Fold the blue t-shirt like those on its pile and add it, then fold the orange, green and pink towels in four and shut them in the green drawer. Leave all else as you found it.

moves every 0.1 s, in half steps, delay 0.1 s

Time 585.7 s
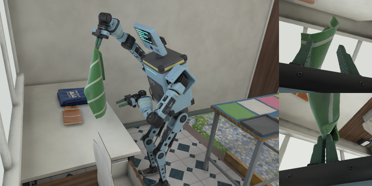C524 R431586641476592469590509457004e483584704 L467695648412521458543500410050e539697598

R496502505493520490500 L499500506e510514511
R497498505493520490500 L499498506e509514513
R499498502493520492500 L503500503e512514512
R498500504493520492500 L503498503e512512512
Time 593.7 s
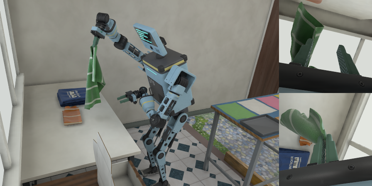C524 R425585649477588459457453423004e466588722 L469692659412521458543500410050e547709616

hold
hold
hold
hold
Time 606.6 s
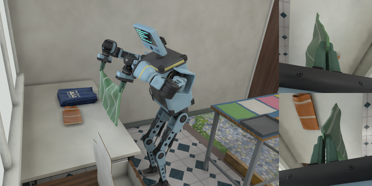C524 R432644690475596484587529540004e449621770 L478644593474596487414471459003e551620559

R547532542508498493500 L551530533506500492500
R546534539508500493500 L550532530505500489500
R546536539507500490500 L548534529505500489500
R541542539510500489500 L544540529505502489500
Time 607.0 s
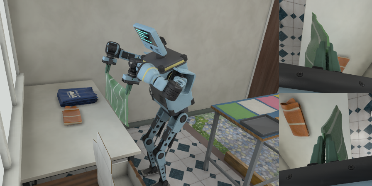C524 R442651699480597489588523541004e451624777 L489650600480598491412478458003e556622557

R537546535510500489500e509514528 L539546529506502487500
R529554529506500492500e510516527 L530552525505500489500
R520560523504500495500 L523558522
R516564518 L518564519
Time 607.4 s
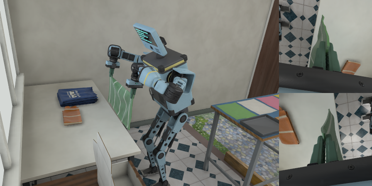C524 R449661706486599493589515542004e453627783 L496661605487599494411485458003e557626556

R511562514501500498500 L512562517e506520496
R510566511 L510564511
R505566509 L507564510
R496566505 L497566505
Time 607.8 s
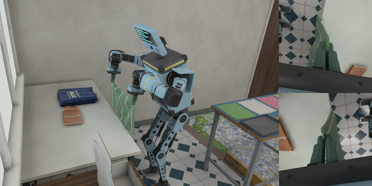C524 R452675709488599494590514542004e455634788 L499675608487599494411486458003e558631556

R487562499 L487562499
R475558493 L475558493
R461552489 L462552487
R453546487 L453546483
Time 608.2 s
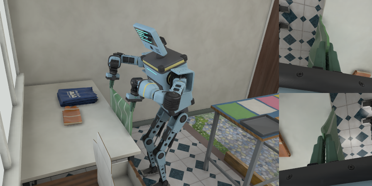C524 R448688708488599494590514542004e455640789 L495688608487599494411486458003e557638556

R449542483e492512483 L450542484
R447538482e490508478 L447536482
R445532481 L446532479
R443528480 L444528478
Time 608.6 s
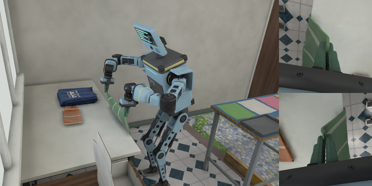C524 R437697704488599494590514542004e454643785 L484697604487599494411486457003e552643558

R442522477499500502500 L442524477
R439518474498500504500 L439518474499500502500
R437514473497500505500 L439514474497500505500
R437510473497500505500 L438512471497500507500
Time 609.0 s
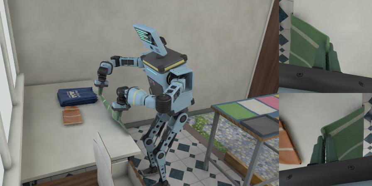C524 R424702699486599493589515542004e451646779 L471701599486599494411485458003e546645561

R439508474497500505500 L438510471497500507500
R438508471497500507500 L438508471497500505500
R438508471498500508500e490498460 L438508471497500505500
R438506471499500506500 L439506470497500505500
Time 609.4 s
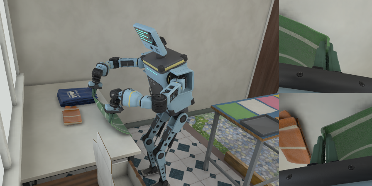C524 R411704693482598491589520542004e449648771 L458704593482598492411480458003e539647564

R441502470497500505500 L441504470497500505500
R452502475 L452502475497500505500
R464500483498500504500 L465500481
R482498492498500504500 L481498489
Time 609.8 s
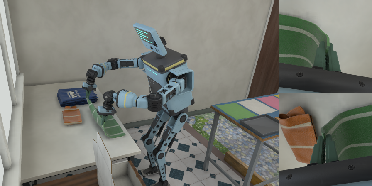C524 R399705687480597490588523541004e447648762 L446704587479597490412476458003e533648569

hold
hold
hold
hold
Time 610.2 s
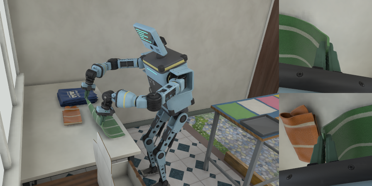C524 R398705686478597490588524541004e447648760 L445704586478597490412476458003e532648570

E500503
E500518
E500540
E500554
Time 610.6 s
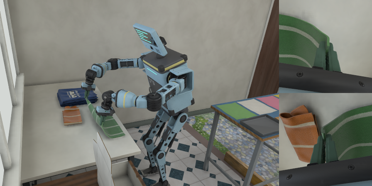C524 R398705686478597490588524541004e447648760 L445704586478597490412476458003e532648570

E500547
hold
hold
hold
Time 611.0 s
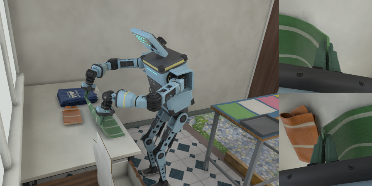C524 R398705686478597490588524541004e447648760 L445704586478597490412476458003e532648570

hold
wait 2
R500500500499500502500 L502500501
R505500504498500504500 L507500503498500504500
R512500508497500507500 L516500508497500507500
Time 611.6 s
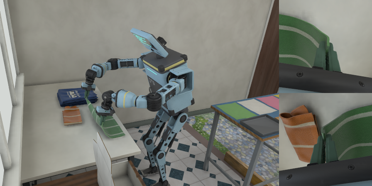C524 R398705686478597489588524541004e447648761 L445704586478597490412476458003e532648570

R521502512495500511500 L527502513495500511500
R526506516495500515500 L534504516493502515500
R529508518494500517500 L536506517492502516500e540500475
R530510516492500516500 L536508517492500516500
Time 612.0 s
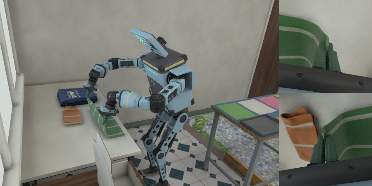C524 R402705689471595486586532540004e448649768 L450705589471595486414468460003e538649566

R530512516493500515500 L536510517493500515500
R530516516493500515500 L536516517494500513500
R526518514494498513500 L534518516494500513500
R526524514495498511500 L532522517494500513500
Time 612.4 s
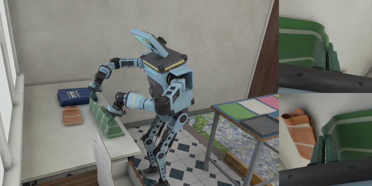C524 R408708692460590481581544538004e451651777 L458707592461590482418457462003e546650562

R525526512494500513500e512508527 L529524513494500513500
R525528512494500513500 L529528513495500511500
R525528512495500511500 L527530513495500511500
R524530511495500511500 L525530512494500513500
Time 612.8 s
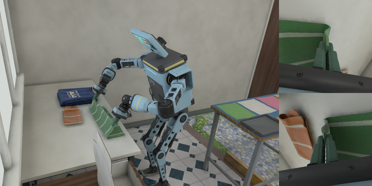C524 R414713695453585477577552536004e454653783 L465713595453586478423448464003e551654560

R523532513496500514500 L525532512494500513500
R523534513496500514500 L525532512494500513500e516518499
R522534510494500513500 L524532511494500513500e515520500
R520534509494500513500 L522532510495500511500
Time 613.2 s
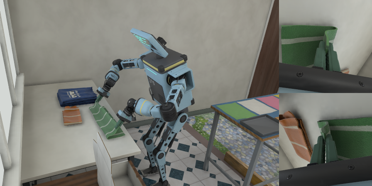C524 R419720698446580474572560535004e457658787 L470719598446580474428440466003e555659560

R515528507495500511500 L516528508496500509500
R508522506496500509500 L509522504496500509500
R503512503 L504512502
hold
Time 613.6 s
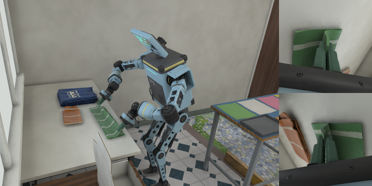C524 R422726699440575471567567532004e460662789 L474725599440575472432434468003e558664560

hold
hold
R502500501499500502500 L504502502
R505504503498500504500 L505504503499500502500
R509508504 L510506502498500504500
